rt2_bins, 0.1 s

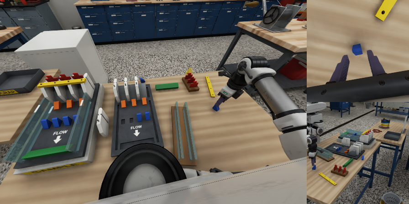R 522 -441 68, 1 0 -100, 40 -92 0, 42. Base. Head -10 52. Camera 244 -13 509, 61 -11 -78, -18 -98 0

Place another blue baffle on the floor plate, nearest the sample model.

0 128 128 119 128 128 129 157 128 128 128 128 128
